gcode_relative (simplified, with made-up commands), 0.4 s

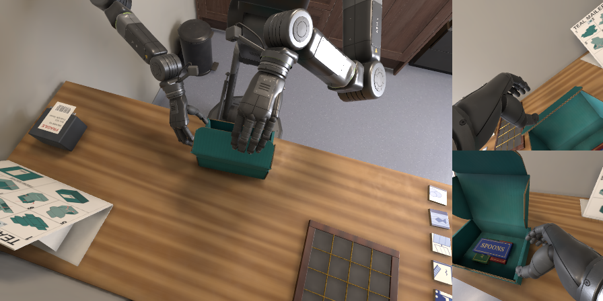R 448 -72 912, -5 59 -80, 100 2 -5, 65, tips 15 7 124, 21 87 126, 4 86 125, -12 87 122, -27 89 109. L 536 80 1133, 36 -3 -93, -93 7 -36, 56, tips 15 -11 124, 21 -82 126, 4 -83 125, -13 -83 122, -28 -85 109. Base. Camera 781 114 1590, -39 -12 -91, -31 95 1

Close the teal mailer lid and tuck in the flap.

T1 G91 G1 X-0.3 Y0.0 Z0.2 A0.0 B0.0 C0.0 S49.4
T2 G91 G1 X21.7 Y3.1 Z-17.2 A0.3 B3.6 C0.0 S56.7
